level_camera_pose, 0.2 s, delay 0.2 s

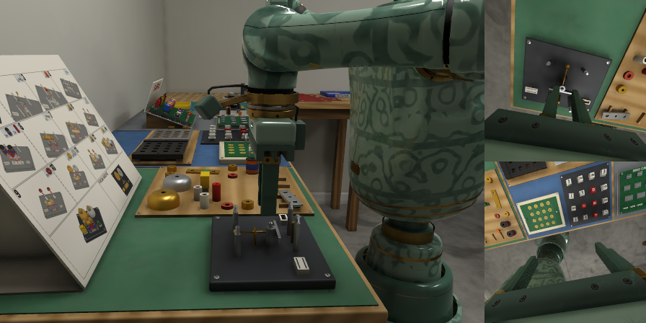R 91 -37 1144, 0 100 0, -6 0 100, 110. L 37 197 501, -1 100 0, -7 0 100, 23. Base. Camera 266, 0 27 96, 100 -1 0
R523491536500600500494500600110 L509549375499600500493500600023 B500500500

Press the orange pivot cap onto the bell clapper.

L510545395500600500484500599026
